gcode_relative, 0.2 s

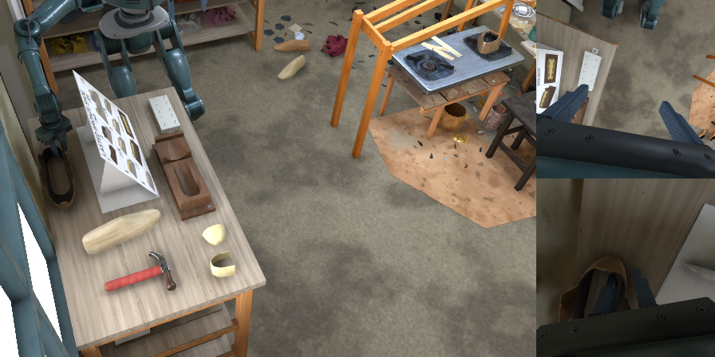R 524 -527 40, 0 -2 -100, -37 93 -2, 26. L 415 36 367, 0 0 -100, 0 100 0, 110. Base. Camera 1954 -656 1476, -52 38 -77, 52 85 7

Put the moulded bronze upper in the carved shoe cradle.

T1 G91 G1 X0.0 Y0.1 Z-1.6 A0.0 B0.0 C-0.5 S0.0
